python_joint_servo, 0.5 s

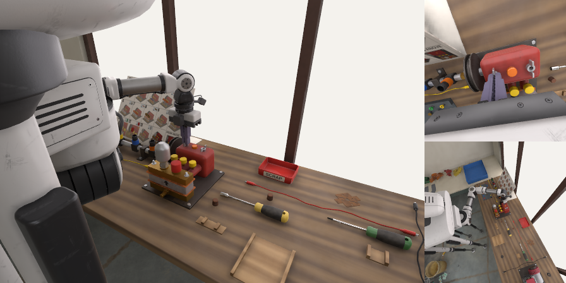R joints -68 93 91 101 87 89 149, 729 150 128, 0 1 -100, -4 -100 -1, 3. Torso joints 659. Base. Camera 51 -349 567, 77 44 -47, 49 -87 0
arm.servo_j([-1.182, 1.625, 1.584, 1.770, 1.527, 1.547, 2.592])
arm.gripper.move(0.003)
torso.move(0.659)
base.move(0.000, 0.000, 0.000)

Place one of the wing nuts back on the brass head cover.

arm.servo_j([-1.300, 1.662, 1.533, 1.883, 1.479, 1.578, 2.595])
arm.gripper.move(0.000)
